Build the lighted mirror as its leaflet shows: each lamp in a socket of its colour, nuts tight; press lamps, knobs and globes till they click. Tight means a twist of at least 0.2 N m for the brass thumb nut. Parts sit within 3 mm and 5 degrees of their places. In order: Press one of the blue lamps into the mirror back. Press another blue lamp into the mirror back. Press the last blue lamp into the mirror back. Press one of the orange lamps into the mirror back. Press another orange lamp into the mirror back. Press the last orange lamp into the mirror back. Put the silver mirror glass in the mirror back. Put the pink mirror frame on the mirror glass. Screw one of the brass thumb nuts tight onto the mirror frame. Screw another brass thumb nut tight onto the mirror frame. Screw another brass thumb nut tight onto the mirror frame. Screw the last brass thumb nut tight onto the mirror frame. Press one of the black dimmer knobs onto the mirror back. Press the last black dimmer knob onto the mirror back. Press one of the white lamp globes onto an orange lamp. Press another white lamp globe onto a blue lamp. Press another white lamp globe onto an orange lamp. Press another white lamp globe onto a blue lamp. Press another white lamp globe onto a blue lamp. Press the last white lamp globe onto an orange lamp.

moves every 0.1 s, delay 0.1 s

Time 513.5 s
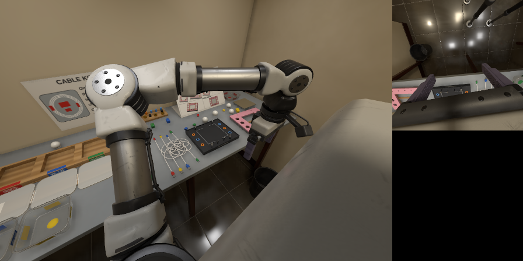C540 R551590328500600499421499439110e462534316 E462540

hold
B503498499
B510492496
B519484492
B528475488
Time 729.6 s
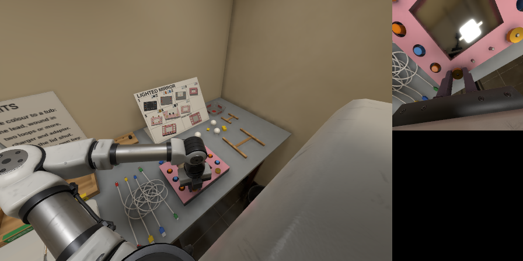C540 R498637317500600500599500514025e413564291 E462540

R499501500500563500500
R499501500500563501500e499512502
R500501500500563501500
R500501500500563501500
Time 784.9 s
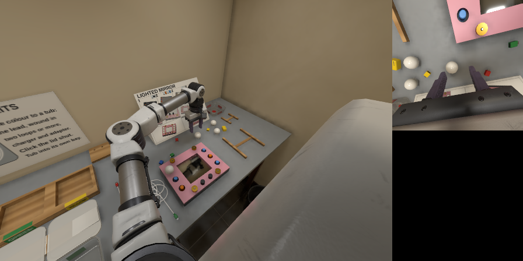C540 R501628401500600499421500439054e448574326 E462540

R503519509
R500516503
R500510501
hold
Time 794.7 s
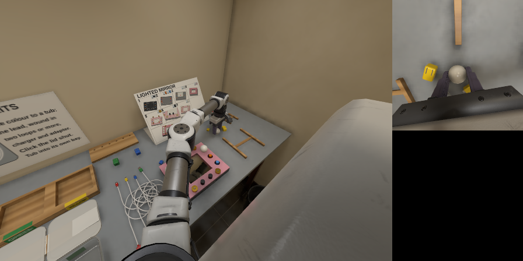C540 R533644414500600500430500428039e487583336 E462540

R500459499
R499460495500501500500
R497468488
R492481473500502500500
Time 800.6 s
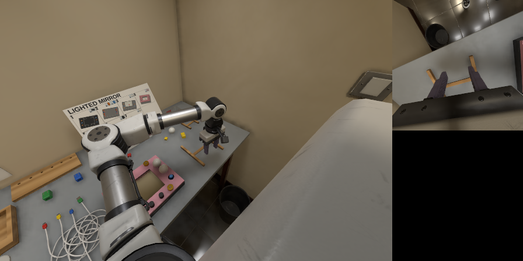C540 R517628361500600500421500438050e437572319 E462540

hold
hold
hold
hold
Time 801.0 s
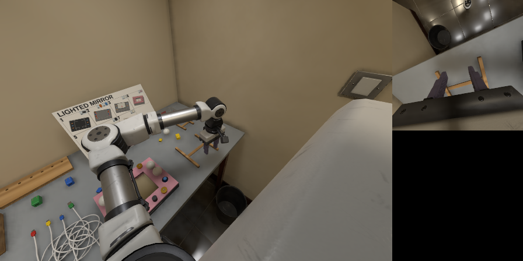C540 R518628361500600500421500438050e437572319 E462540

R499500501500500500504
R495501504
R488501509500499500500
R477502518500498500500
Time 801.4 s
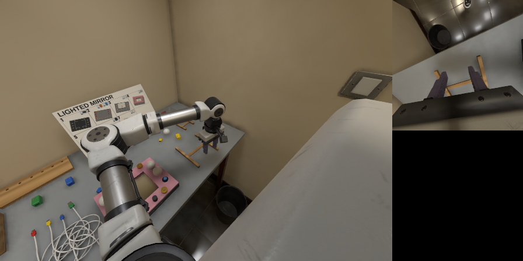C540 R516628362500600500421500438050e437572319 E462540

R467503527500497500500
R459504534500496500500
R454504538500496501500
R451504539500495501500
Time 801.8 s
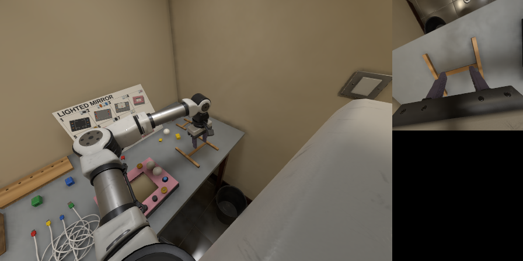C540 R502629373501600500424500435054e433574316 E462540

R451504539500495500500
R451504539501496500500
R452504539501496501500
R452504539500496501500
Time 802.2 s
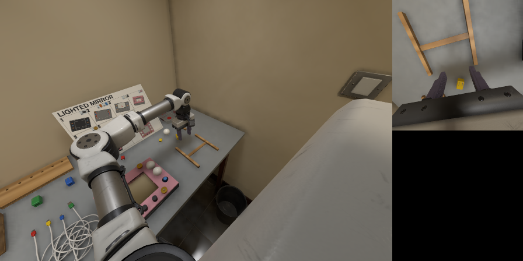C540 R482631390501600500428500430054e431575315 E462540

R453505539500496500500
R454505538501496500500
R457504536501496501500
R466503529501497501500
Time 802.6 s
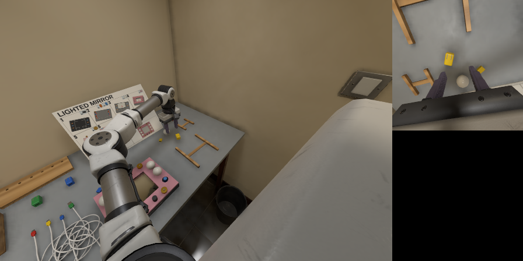C540 R463633406501600500433500426054e435577318 E462540

R476504520501498501500
R487506511
R495507505
hold
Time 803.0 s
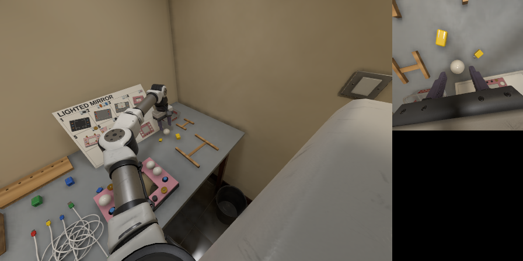C540 R454635413500600500435500424054e442578323 E462540

R501502500
R501500500500499500500
hold
hold
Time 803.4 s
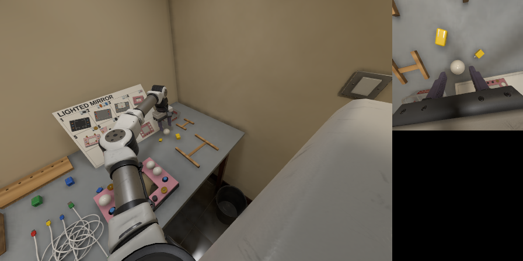C540 R454635413500600500435500424054e442579323 E462540

R500504500
R500510500
R500517500
R500520500
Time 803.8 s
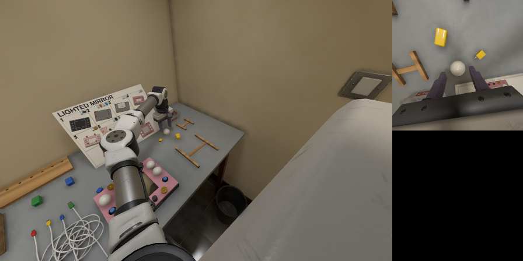C540 R454638413500600500435500424054e442580323 E462540

R500518500
R500514500500501500477
R500508500
R500503500500500500500
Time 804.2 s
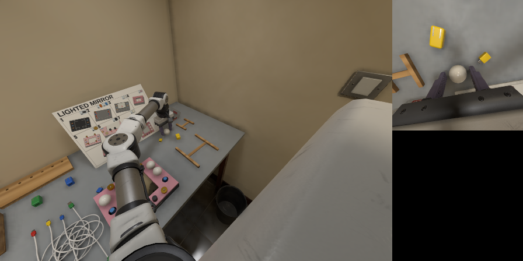C540 R454645413500600500435500424054e442583323 E462540

hold
hold
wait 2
R500493500500500500490
R500485500
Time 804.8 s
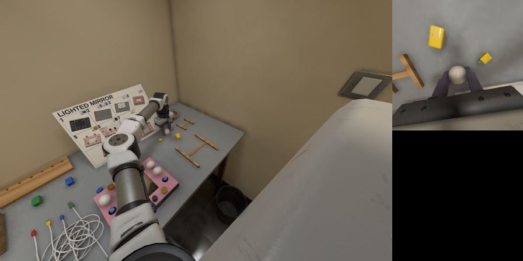C540 R454645413500600500435500424038e442584323 E462540

R500472500
R500463499
R500461497
R501466493
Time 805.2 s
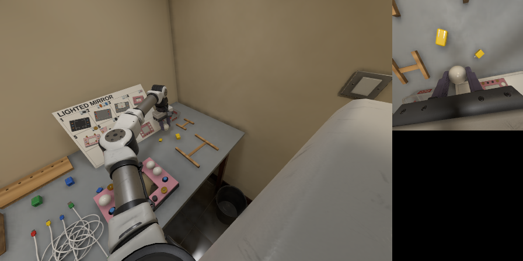C540 R454633413500600500435500424038e442579323 E462540

R503477480
R506488465
R507496451
R508499444
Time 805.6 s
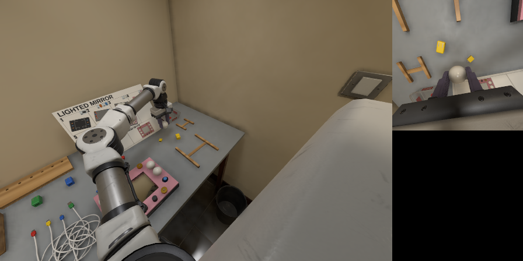C540 R456625403499600501435500424038e434573317 E462540

R509501440e461500460
R510501439e465502459
R510501439e470502461
R510501439
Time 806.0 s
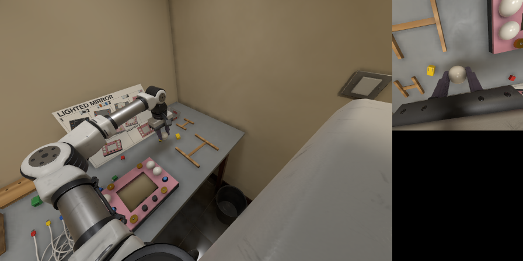C540 R459624378499600501435500424038e418572300 E462540

R510501439
R509501439
R509500439
R510500440
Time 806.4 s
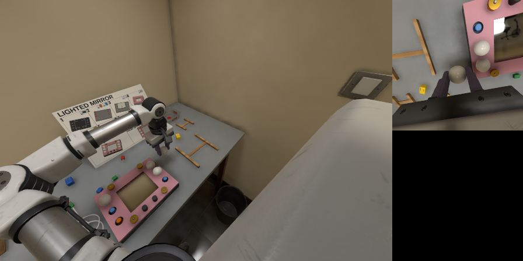C540 R463625353499600501435500424038e408572284 E462540

R509501445
R508503453
R506509468
R503514482
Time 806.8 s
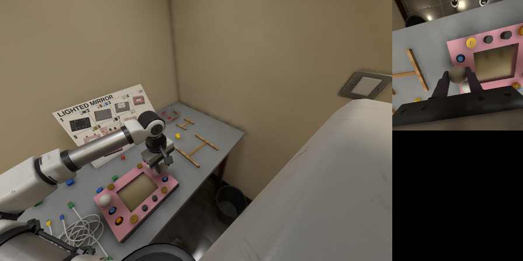C540 R466625332499600500435500424038e402571270 E462540

R501515493
R501511498
R500506500
hold
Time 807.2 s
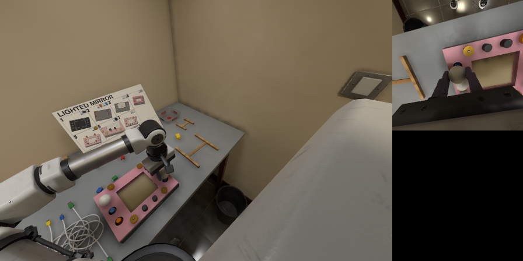C540 R467631329500600500435500424038e401574267 E462540

hold
hold
R500505500
R500510500
R500513500
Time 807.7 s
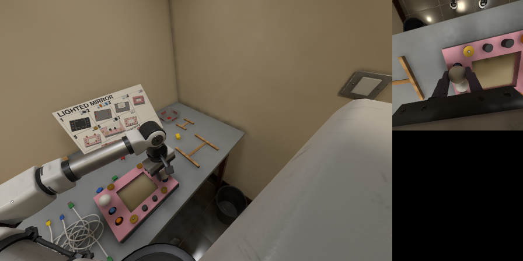C540 R466632329500600500435500424038e401574267 E462540

R500512500
R500511499
R500510500
R500509500
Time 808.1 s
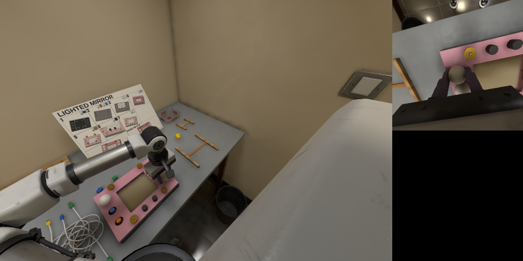C540 R466637329500600500435500424038e401577267 E462540

R500506500
R500502500
R500500500
R500499500
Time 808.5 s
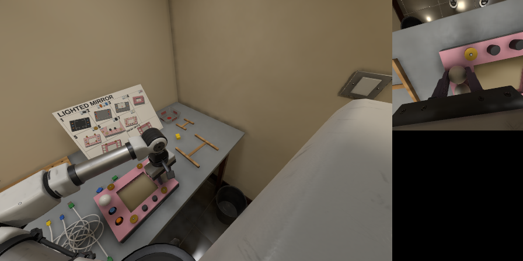C540 R466638329500600500435500424038e401577267 E462540

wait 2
E506500
E525499
E553497
E586495
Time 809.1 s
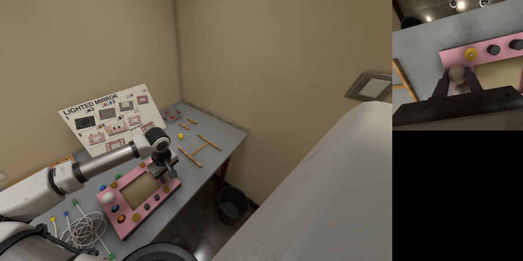C540 R471638330500600500431500427038e403577271 E465540

E616493
E641491
E657490
E663490
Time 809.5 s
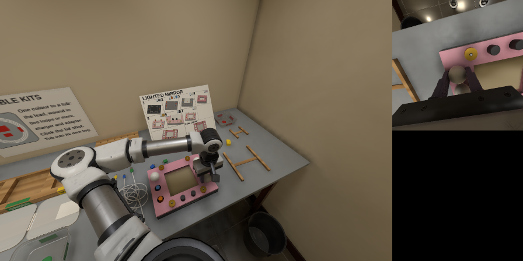C538 R520639332500600500406500467038e432578311 E492539

E660491
E647492
E626493
E596494
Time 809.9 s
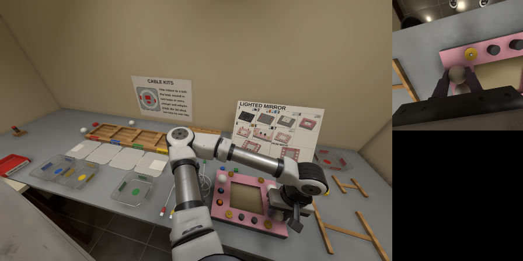C536 R577639299500600500405500532038e495578336 E530536

E562496
hold
hold
hold
